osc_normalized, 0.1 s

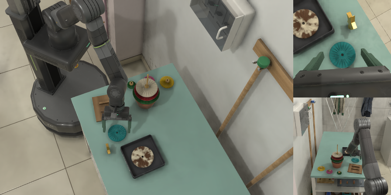R 565 -351 46, 18 -41 -89, -91 -41 1, 104. Base. Camera 887 -887 1454, -17 47 -87, 91 42 5

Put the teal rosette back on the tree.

[0.000, 0.000, 0.000, 0.000, 0.000, 0.000, -0.89, 0.000, 0.000, 0.000]
